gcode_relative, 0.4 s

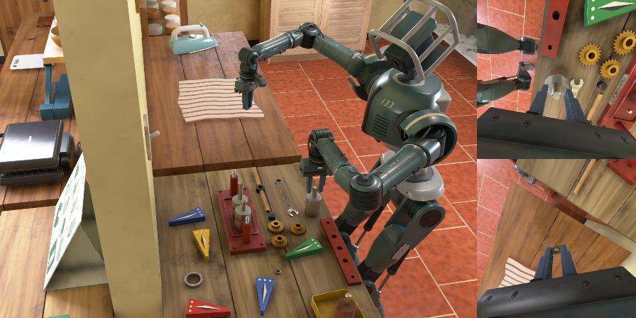R 504 -335 219, 0 0 -100, 74 67 0, 16. L 347 92 114, 1 0 -100, 100 0 1, 33. Base. Camera 875 1459 1269, -15 -80 -58, -98 18 1

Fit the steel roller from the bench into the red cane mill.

T1 G91 G1 X0.0 Y0.0 Z0.0 A0.0 B0.0 C0.0 S0.1
T2 G91 G1 X-0.9 Y0.4 Z-13.6
